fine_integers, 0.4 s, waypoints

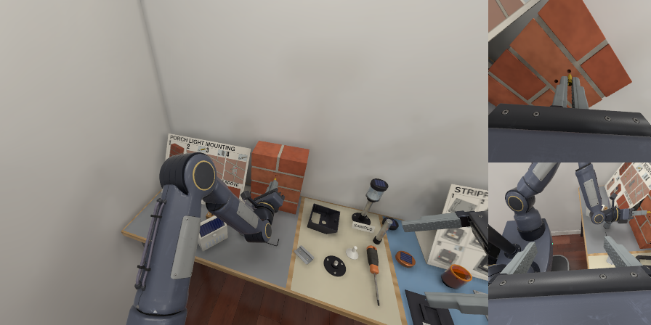R 304 -172 443, -1 83 -55, 100 2 0, 110. L 657 119 201, 100 0 0, 0 -70 71, 7. Base. Camera 54 28 747, 76 27 -59, 33 -94 0
30350,-17197,44274,-16079,-16389,-8707,11000,65733,11883,20086,17597,7327,17556,681,0,0,0

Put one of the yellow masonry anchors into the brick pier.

30410,-17197,44263,-16083,-16396,-8710,11000,68392,11953,19976,17624,7325,17661,0,14,-22,5
